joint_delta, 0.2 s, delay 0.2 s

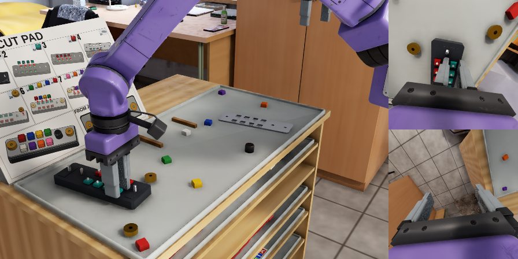R joints 105 42 91 98 60 123 -166, 500 -159 228, 0 0 -100, 0 100 0, 94. L joints 153 43 -42 91 -1 -48 -11, 340 641 40, 0 0 -100, -39 92 0, 21. Torso joints 680. Base. Camera -256 939 469, 70 -57 -43, -63 -77 -1

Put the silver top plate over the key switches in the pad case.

R500500500499500500499500 L568430490568500465410540 B500500500
